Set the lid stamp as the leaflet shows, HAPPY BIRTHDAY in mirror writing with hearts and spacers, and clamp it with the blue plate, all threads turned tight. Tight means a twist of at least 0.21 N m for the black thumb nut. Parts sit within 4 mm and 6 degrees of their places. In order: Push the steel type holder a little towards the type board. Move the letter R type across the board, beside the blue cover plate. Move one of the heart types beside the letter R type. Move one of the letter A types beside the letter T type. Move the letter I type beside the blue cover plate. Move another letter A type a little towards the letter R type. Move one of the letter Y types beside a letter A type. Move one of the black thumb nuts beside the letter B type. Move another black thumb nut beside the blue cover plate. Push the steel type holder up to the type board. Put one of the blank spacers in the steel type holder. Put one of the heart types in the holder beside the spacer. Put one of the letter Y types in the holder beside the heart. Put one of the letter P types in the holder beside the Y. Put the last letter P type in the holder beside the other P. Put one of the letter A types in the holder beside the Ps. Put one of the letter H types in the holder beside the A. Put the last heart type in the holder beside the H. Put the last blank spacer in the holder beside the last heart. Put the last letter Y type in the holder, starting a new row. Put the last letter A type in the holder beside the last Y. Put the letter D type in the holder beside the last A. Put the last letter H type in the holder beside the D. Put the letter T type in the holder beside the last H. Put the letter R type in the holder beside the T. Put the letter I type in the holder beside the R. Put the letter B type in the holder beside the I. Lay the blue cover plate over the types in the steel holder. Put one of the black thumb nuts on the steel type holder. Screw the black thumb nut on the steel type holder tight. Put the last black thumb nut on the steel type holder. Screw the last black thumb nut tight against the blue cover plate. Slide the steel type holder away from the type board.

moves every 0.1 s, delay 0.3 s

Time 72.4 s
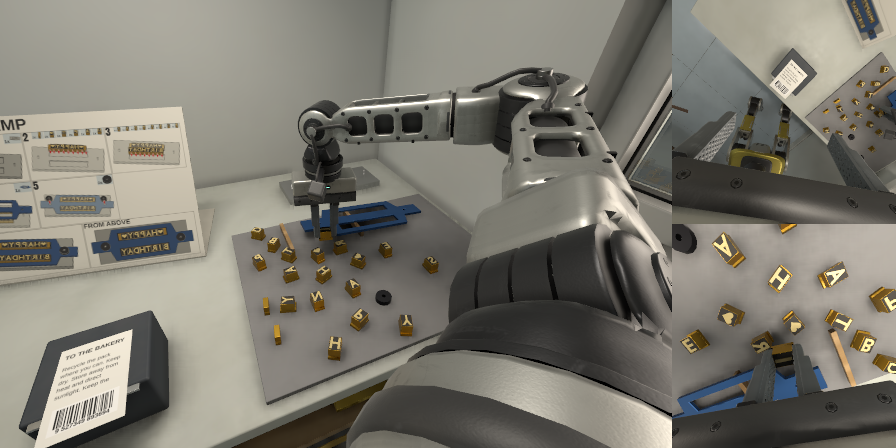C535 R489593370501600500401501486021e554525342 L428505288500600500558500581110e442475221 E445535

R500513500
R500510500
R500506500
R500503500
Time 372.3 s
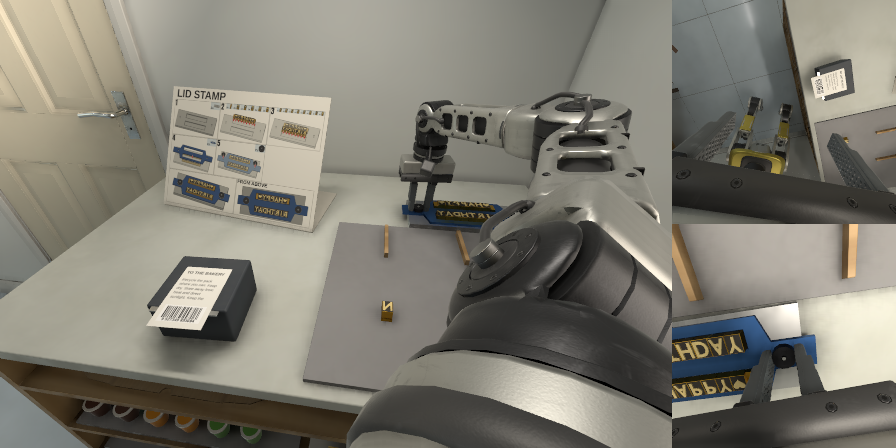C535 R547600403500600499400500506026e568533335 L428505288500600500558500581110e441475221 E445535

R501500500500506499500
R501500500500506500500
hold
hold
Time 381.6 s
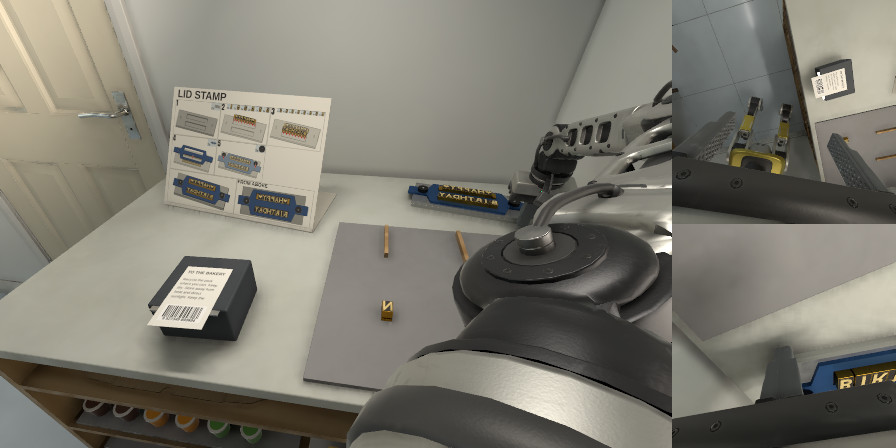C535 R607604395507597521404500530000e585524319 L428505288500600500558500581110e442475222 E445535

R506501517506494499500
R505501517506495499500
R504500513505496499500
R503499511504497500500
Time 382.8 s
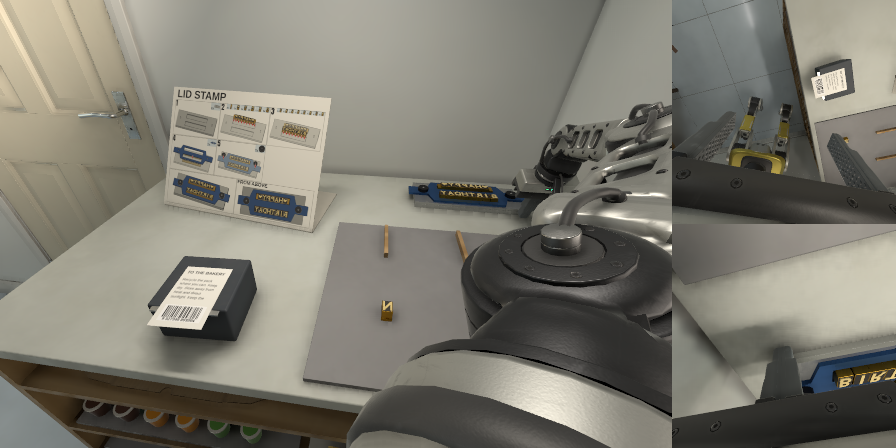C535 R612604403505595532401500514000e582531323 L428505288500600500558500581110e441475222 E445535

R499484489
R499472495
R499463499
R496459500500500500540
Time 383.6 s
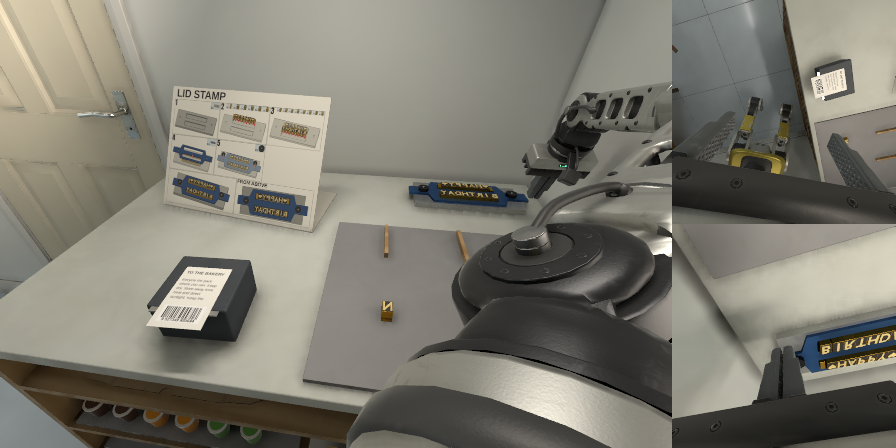C535 R610586400506594534401500517018e586519314 L428505288500600500558500581110e441475221 E445535

R452489500506500499500
R456495500506500500500
R468499501504500500500
R480500501502500500500
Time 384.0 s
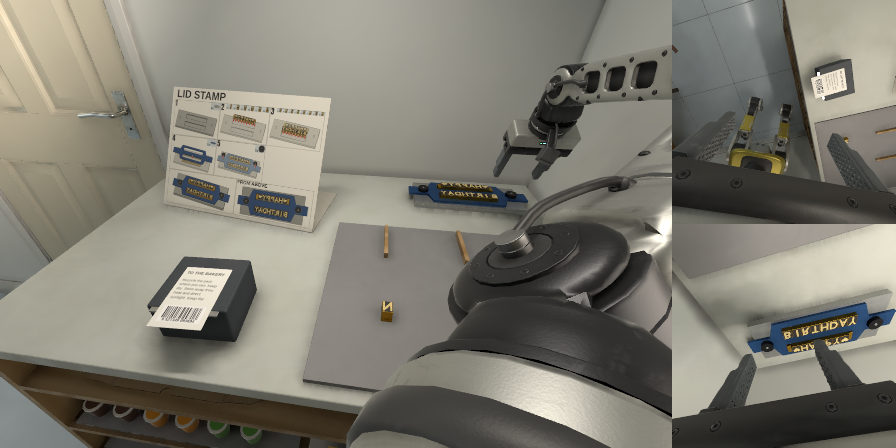C535 R594575400508591542401501517070e586509308 L428505288500600500558500581110e441475221 E445535

R491501500
hold
R500500500
hold
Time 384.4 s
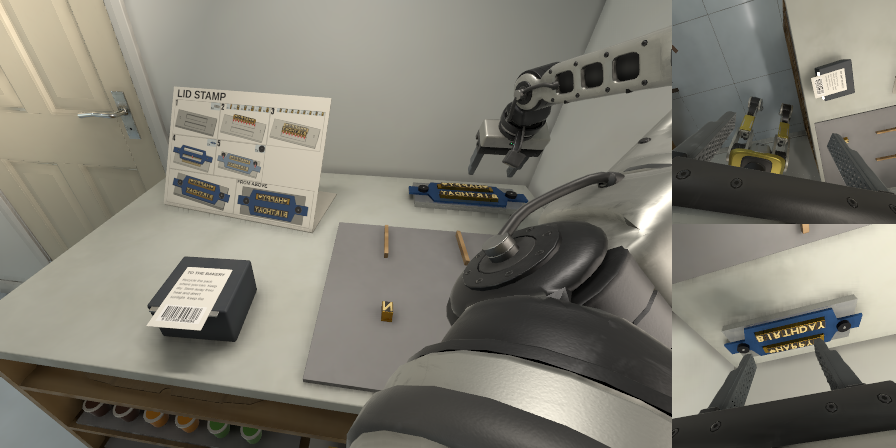C535 R581574400508588546401501517070e584502307 L428505288500600500558500581110e441475221 E445535

R500500500
hold
hold
hold
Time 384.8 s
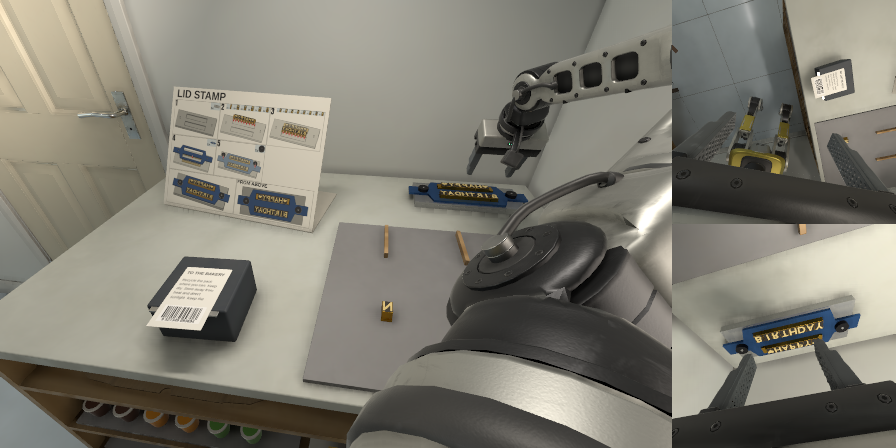C535 R581574400508588546401500517070e583502307 L428505288500600500558500581110e441475221 E445535

hold
hold
hold
hold
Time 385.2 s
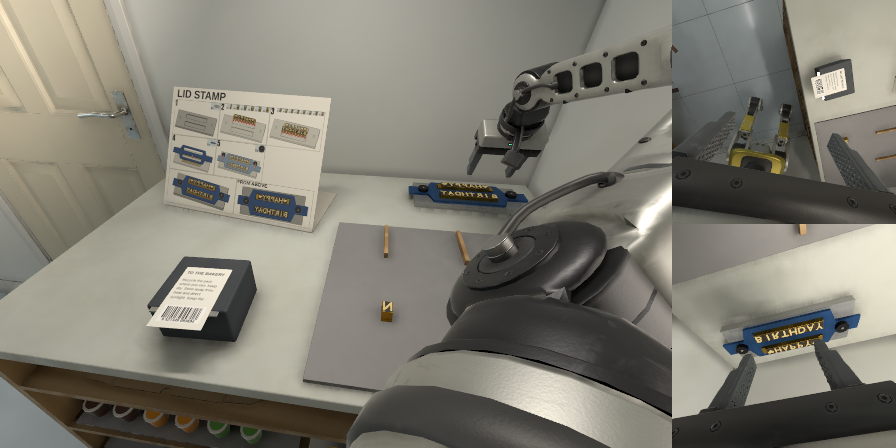C535 R581574400508588546401500517070e583502307 L428505288500600500558500581110e441475221 E445535

done
